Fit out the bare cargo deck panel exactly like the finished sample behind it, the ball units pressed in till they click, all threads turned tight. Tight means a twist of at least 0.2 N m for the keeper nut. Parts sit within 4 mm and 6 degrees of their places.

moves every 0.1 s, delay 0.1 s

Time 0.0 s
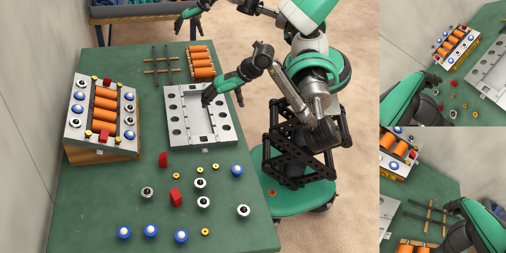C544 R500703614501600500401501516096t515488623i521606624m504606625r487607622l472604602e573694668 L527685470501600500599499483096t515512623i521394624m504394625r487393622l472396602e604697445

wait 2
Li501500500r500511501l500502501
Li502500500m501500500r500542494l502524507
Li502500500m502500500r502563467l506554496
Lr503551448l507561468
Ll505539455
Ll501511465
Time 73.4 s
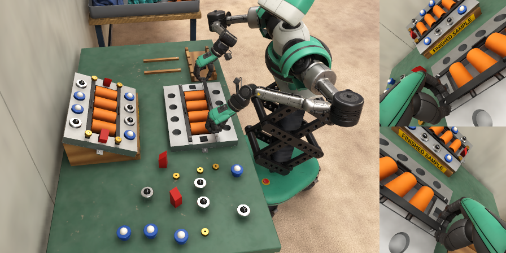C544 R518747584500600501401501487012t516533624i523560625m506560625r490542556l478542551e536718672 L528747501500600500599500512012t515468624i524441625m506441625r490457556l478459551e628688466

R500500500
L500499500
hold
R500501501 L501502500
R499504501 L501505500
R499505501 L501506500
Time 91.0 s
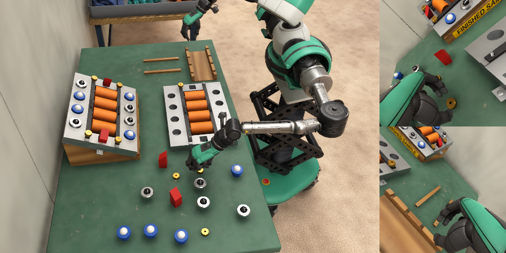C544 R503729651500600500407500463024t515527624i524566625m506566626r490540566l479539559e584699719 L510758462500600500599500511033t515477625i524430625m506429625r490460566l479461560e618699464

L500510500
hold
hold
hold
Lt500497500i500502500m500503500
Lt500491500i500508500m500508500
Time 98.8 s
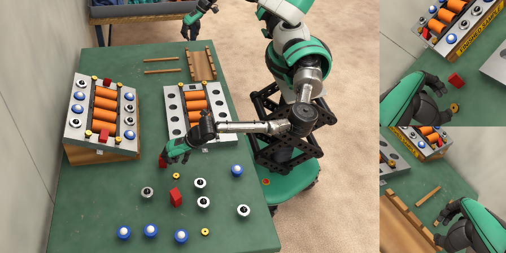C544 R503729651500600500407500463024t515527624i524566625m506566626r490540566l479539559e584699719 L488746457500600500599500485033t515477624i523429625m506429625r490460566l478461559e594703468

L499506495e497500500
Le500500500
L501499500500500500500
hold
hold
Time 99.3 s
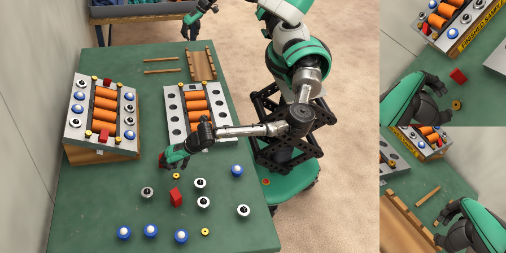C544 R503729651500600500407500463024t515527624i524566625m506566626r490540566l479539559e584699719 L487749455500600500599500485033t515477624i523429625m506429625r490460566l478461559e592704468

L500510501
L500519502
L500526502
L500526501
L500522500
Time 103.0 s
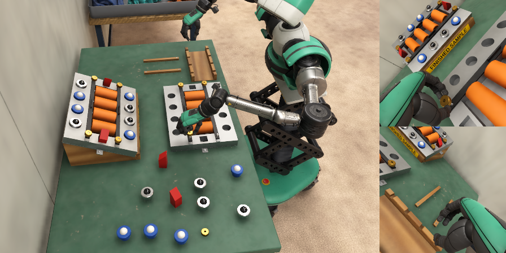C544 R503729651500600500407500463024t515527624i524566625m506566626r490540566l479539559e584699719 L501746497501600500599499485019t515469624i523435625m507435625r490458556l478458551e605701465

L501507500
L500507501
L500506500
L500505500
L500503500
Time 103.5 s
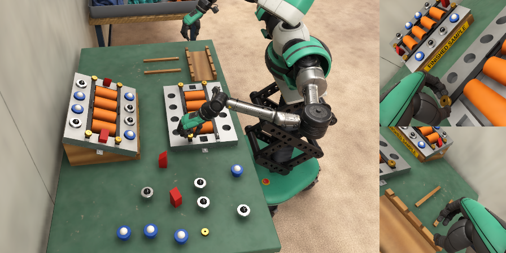C544 R503729651500600500407500463024t515527624i524566625m506566626r490540566l479539559e584699719 L501750497501600500599499485019t515469624i523435625m507435625r490458556l478458551e605702465

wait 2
L500501500t501494498i500503499m500503499
Lt501500500i500501500m500501500
Lt500501500i500499500m500499500
L501498499
L502489495500499500500t500501500i500499500m500499500
L502479486500498500500t500501500i500498500m500498500
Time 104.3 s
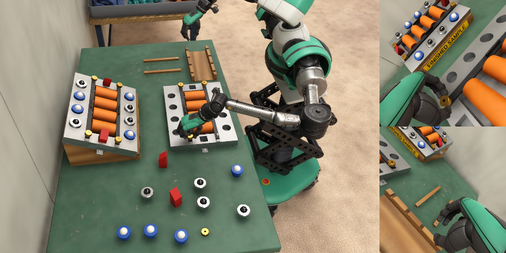C544 R503729651500600500407500463024t515527624i524566625m506566626r490540566l479539559e584699719 L501751497501600500599499485022t515471624i524434625m507434625r490458556l478458551e605702465

L504481467500493500500t500503500i500497500m500497500
L506490448500488500500t500504500i500497500m500497500r500502502l500501501
L507497437500483500500t500504500m500498500r500502506l501502505
L507499435500481500500t500503500l500501503
L507499435500479501500m500499500l501502505
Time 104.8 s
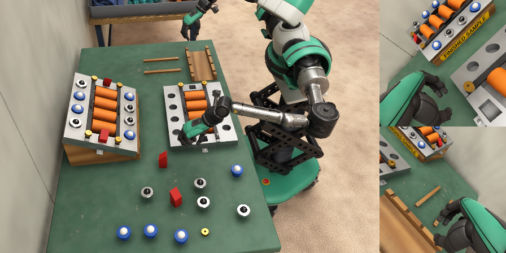C544 R503729651500600500407500463024t515527624i524566625m506566626r490540566l479539559e584699719 L503745478501600500600499500030t515475624i524430625m507430625r490460558l478459553e611700465

L508500435500477501500r500500502l500501504
L508500435499476500500t500501501r500500502
L507500435499476500500r500500502l500500502
L506499435500476500500i500499500r500500502
L507500435500476500500r500500502l501500501
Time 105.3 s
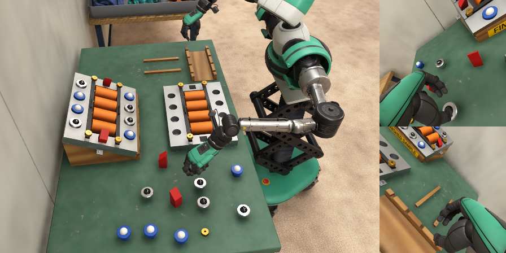C544 R503729651500600500407500463024t515527624i524566625m506566626r490540566l479539559e584699719 L507745445500600500592500539032t515477624i524430625m507430625r490460564l478461558e614700464

L507500435499477500500r500500502
L507500436499479500500
L507501437500481500500e474500503
L506503440500484500500
L504507454499489500500
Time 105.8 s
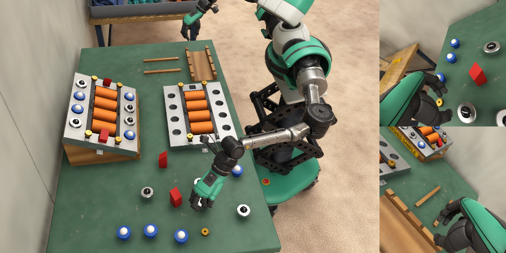C544 R503729651500600500407500463024t515527624i524566625m506566626r490540566l479539559e584699719 L511745412500600501570499571033t515477625i524429625m507430625r490460566l479461559e604701465

L503514471499494500500
L501511486
L500504495499499500500
hold
hold
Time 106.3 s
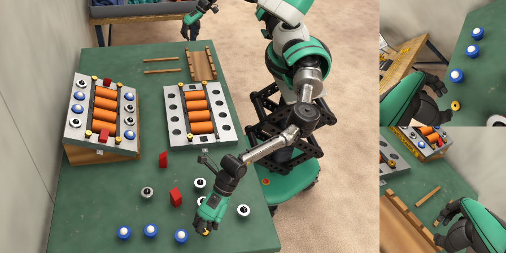C544 R503729651500600500407500463024t515527624i524566625m506566626r490540566l479539559e584699719 L512749397500600501562500578033t515477625i524429625m507429625r490460566l479461559e595702467

hold
hold
L500509500
L500519500499501500500
L501526501
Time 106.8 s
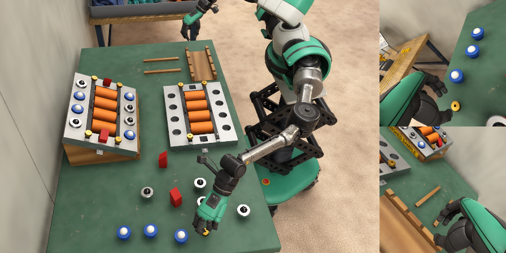C544 R503729651500600500407500463024t515527624i524566625m506566626r490540566l479539559e584699719 L512750397500600500562500578033t515477625i524429625m507429625r490460566l479461559e595702467

L500525500
L500522500
L500517500
L501509500
hold
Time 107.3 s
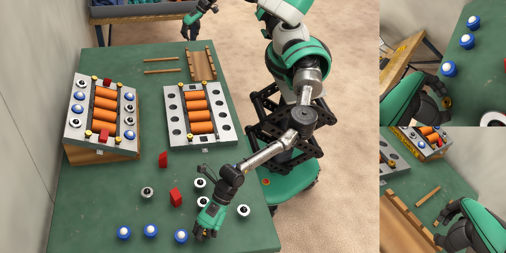C544 R503729651500600500407500463024t515527624i524566625m506566626r490540566l479539559e584699719 L512762397500600499563500578033t515477625i524429625m507429625r490460566l479461559e595706467

hold
Lt500501500
Lt500497500i500502501m500502501
Lt500495500i500507501m500507501
Li500511500m500510500
Lt500494500i500507500m500506500
Lt500494499i500505499m500504499
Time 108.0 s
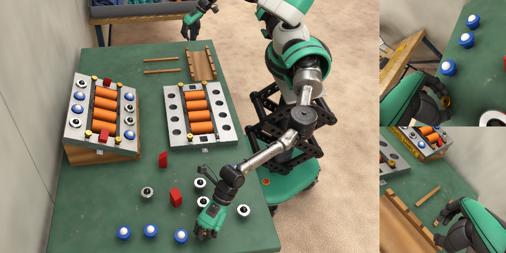C544 R503729651500600500407500463024t515527624i524566625m506566626r490540566l479539559e584699719 L512762398500600500563500578024t515474625i524435626m507436626r490460566l479461559e595706467

Lt501495499
Lt501490497i499505498m499504498r500500498l500500498
Lt502485496i499507498m499506498r500500497
L499499500t502484496m499506498l501500497
L500486503i499508498m500507498r500500497
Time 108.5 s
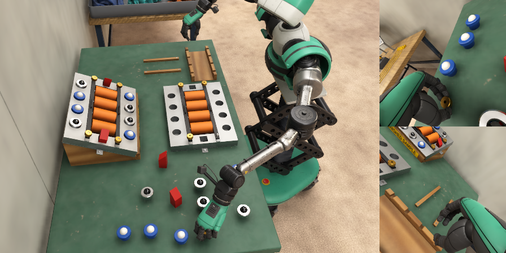C544 R503729651500600500407500463024t515527624i524566625m506566626r490540566l479539559e584699719 L512762398500600500563500578020t515473624i524438625m506438625r490460564l479461558e595706467

L501471509m500507497r500500497l501499498
L505462526500502500500t501486496i498509497l500500498
L508463545500506500500r500500497l500500498
L510472559500514500500
L510483565500520500500r500499497l500499498
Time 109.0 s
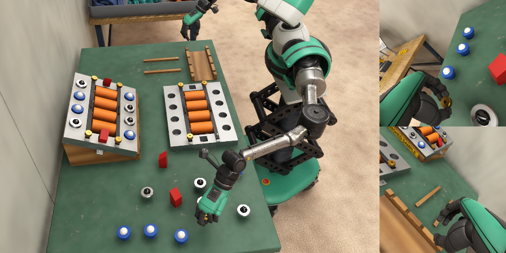C544 R503729651500600500407500463024t515527624i524566625m506566626r490540566l479539559e584699719 L514749407500600499565501576019t515472624i524438626m506439625r490460560l479460555e606702465

L510493568500524500500
L510497569501525500500
L511499569501525499500t502485496r500499499l500499498
L511500569501525499500
L511500569501525499500e520498503
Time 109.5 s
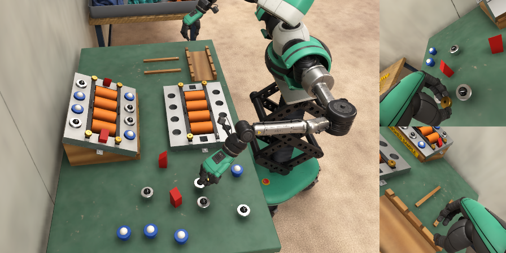C544 R503729651500600500407500463024t515527624i524566625m506566626r490540566l479539559e584699719 L519745441499600499589501545019t515472624i524439625m506439625r490459557l479459552e625697465

L511500569501525500500r499499499e515501503
L510500569501524500500
L511501569501523499500
L511501568501521499500
L510500565501518500500
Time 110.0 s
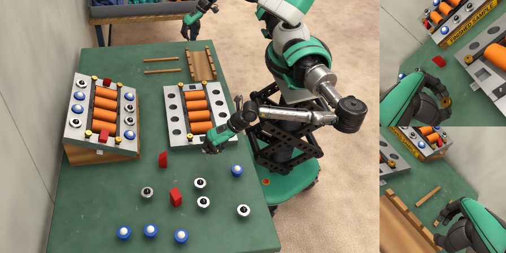C544 R503729651500600500407500463024t515527624i524566625m506566626r490540566l479539559e584699719 L524745476499600499600501506019t515472624i524439625m506439625r490458556l478459551e633696467

L508500554501513500500
L506500541501508500500
L504500522500504500500
hold
L500500501
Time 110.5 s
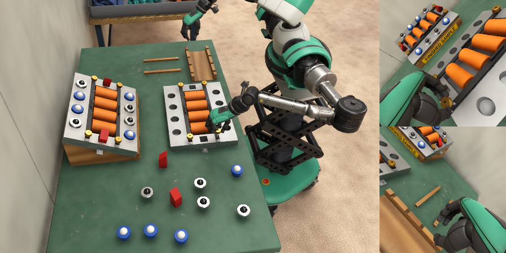C544 R503729651500600500407500463024t515527624i524566625m506566626r490540566l479539559e584699719 L528745500499600499599501486019t515472624i524439625m506439625r490458556l478459551e632696466

hold
hold
L500502501
L499505502
L499507502
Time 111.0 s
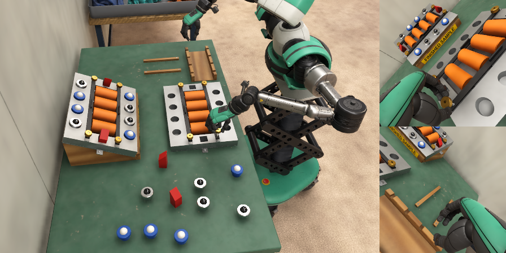C544 R503729651500600500407500463024t515527624i524566625m506566626r490540566l479539559e584699719 L528745500499600499599501485019t515472624i524439625m506439625r490458556l478459551e632696466

L500507500
L500507500
L500506500
L500506500
L501505500
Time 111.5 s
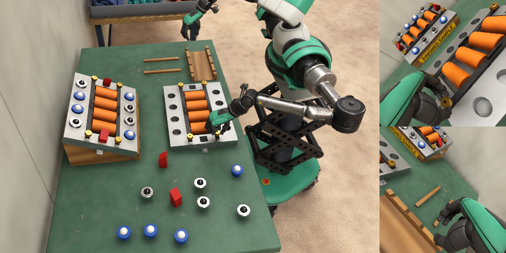C544 R503729651500600500407500463024t515527624i524566625m506566626r490540566l479539559e584699719 L528749501499600500599501485019t515472624i524439625m506439625r490458556l478459551e631696466

L500504500
L500501500
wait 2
L500501500t501488497i499506498m500504498r500499499
Lt500496499i500502499m500501499r500499500
Lt500501500i500499500m500499500r500501500
R500500498500499500500t500499500i500502500m501502500 L500498500t500501500i500499500m500499500r500501500
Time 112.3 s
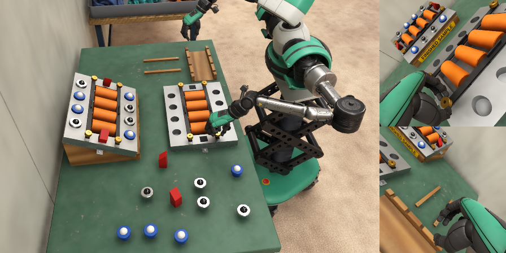C544 R503729651500600500407500463024t515527624i524566625m506566626r490540566l479539559e584699719 L528751500499600500599501485020t514473624i524438625m506438625r490457556l478459551e631696466

R502502488500491500500 L500487500t500502500i500498500m500498500
R505505477500482500500m500502500 L497476499500499500500t501500500i499500500m500499500
R508507468500472500500t500499500 L480476492500492500500t500503500i500496500m500496500r500500501
R508508465500465499500 L461484485501482500500t501500500i500496500m500496500r500501504l501502503
R507508466500461499500 L451492481501473500500l500502505
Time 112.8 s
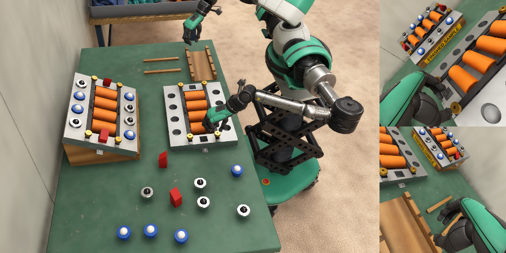C544 R505731641500600500421500438027t515526624i524568625m506568626r490540566l479539559e580701717 L523743498499600500600501492026t514476624i523435625m506435625r490459557l478459551e629696466

R505507468500460500500 L456496483501468500500i500498500m500498500r500501507l500501504
R506506470500460500500e470512485 L481498493501465500500t500499500l500500502
R507505472500460500500 L510499504500464501500r500500504l500500503
R508505473500460500500 L535500513499467501500r500500502l500500503
R507505474499460500500 L546501517500472500500r500500502l500500502
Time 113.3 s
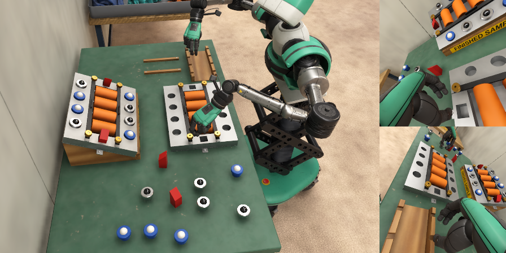C544 R508735625500600501480501402027t515526624i524568625m506568626r490540566l479539559e566708710 L513742495500600501588500547028t515475624i524432625m506432625r490460565l478461557e611700465

R506506474500460500500 L541505515500480500500l501500502
R505506474500460500500 L528508510500487499500
R505506473500460500500 L514507505500494499500
R505505473500460500500
R506505473501460500500e470501457
